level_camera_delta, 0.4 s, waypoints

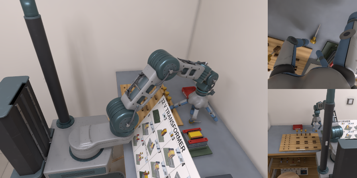R 341 702 698, -7 100 -1, -29 -3 -96, 41, tips 0 -29 158, 124 0 138, 0 32 158, -124 0 138. Base. Camera 764, 1 60 80, 100 -2 0

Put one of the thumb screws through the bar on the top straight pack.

R497506500503456493495t500501500i499500500m500496500r500500500 B500500500
